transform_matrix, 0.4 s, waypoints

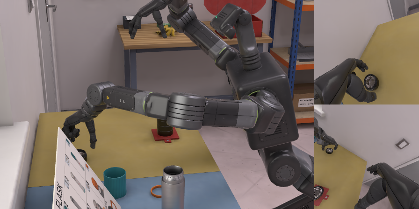R 447 -140 346, 0 0 -100, 100 0 0, 96, tips 15 -12 123, 21 106 124, 4 106 125, -13 107 122, -28 104 102. L 667 162 65, -1 0 -100, -87 49 0, 72, tips 15 -3 125, 23 -90 125, 6 -90 125, -10 -40 66, -22 -39 59. Base. Camera 425 1617 794, 0 -93 -38, -100 1 0
right matrix: 0.000 1.000 0.001 0.447 1.000 0.000 -0.001 -0.140 -0.001 0.001 -1.000 0.346; gripper: 0.096; thumb: 0.015 -0.012 0.123; index: 0.021 0.106 0.124; middle: 0.004 0.106 0.125; ring: -0.013 0.107 0.122; little: -0.028 0.104 0.102
left matrix: -0.494 -0.870 -0.005 0.667 -0.870 0.494 0.000 0.162 0.003 0.005 -1.000 0.065; gripper: 0.072; thumb: 0.015 -0.003 0.125; index: 0.023 -0.090 0.125; middle: 0.006 -0.090 0.125; ring: -0.010 -0.040 0.066; little: -0.022 -0.039 0.059
base: 0.000 0.000 0.000

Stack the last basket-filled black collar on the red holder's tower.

right matrix: 0.000 1.000 0.000 0.448 1.000 0.000 -0.001 -0.140 -0.001 0.000 -1.000 0.345
left matrix: -0.455 -0.890 0.002 0.681 -0.890 0.455 0.000 0.170 -0.001 -0.002 -1.000 0.020; middle: 0.006 -0.091 0.125; ring: -0.010 -0.040 0.065; little: -0.021 -0.039 0.060
